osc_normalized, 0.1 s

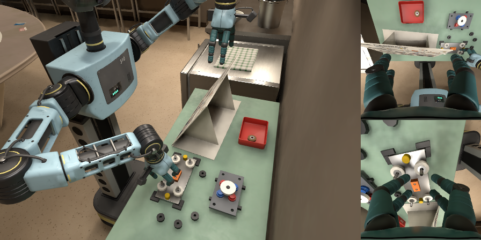R 393 -221 75, 3 20 -98, -99 17 0, 39, tips 19 -28 131, 19 27 131, -19 27 131, -19 -27 131. L 491 88 401, 0 0 -100, 0 -100 0, 112, tips 19 66 131, 19 -66 131, -19 -66 131, -19 66 131. Base. Camera 640 -609 729, -30 68 -67, 93 37 -5

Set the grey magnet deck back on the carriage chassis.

[0.057, 0.011, 0.014, -0.014, 0.001, 0.014, 0.04, 0.000, -0.057, 0.000, 0.000, 0.057, 0.000, 0.000, 0.057, 0.001, 0.000, -0.058, 0.000, 0.000, 0.000, 0.000, 0.000, 0.000, 0.000, -1.00, 0.000, 0.000, 0.000, 0.000, 0.000, 0.000, 0.000, 0.000, 0.000, 0.000, 0.000, 0.000, 0.000, 0.000, 0.000]
